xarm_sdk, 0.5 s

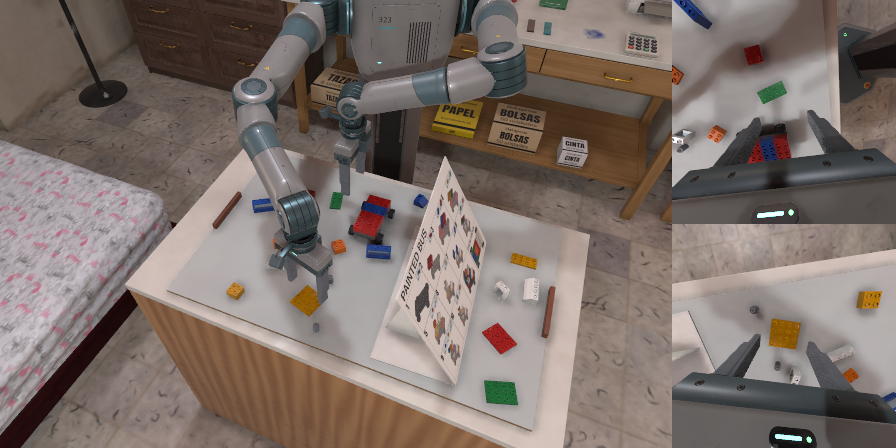R 795 -266 932, -1 0 -100, -64 -77 0, 86. L 456 -152 956, -1 1 -100, -90 43 1, 86. Base. Camera 1431 -173 1876, -66 -2 -75, -1 100 -2
right.set_servo_cartesian([795.2, -265.6, 931.9, 179.8, 0.4, -39.8])
right.set_gripper_position(574)
left.set_servo_cartesian([455.7, -151.7, 955.8, 179.5, 0.3, -115.5])
left.set_gripper_position(574)
base.move(0.0, 0.0, 0.0)

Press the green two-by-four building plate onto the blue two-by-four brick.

right.set_servo_cartesian([799.9, -267.4, 931.3, 180.1, -0.4, -40.1])
left.set_servo_cartesian([455.9, -200.2, 929.5, 180.2, -0.2, -99.0])
base.move(0.0, -0.1, 0.0)
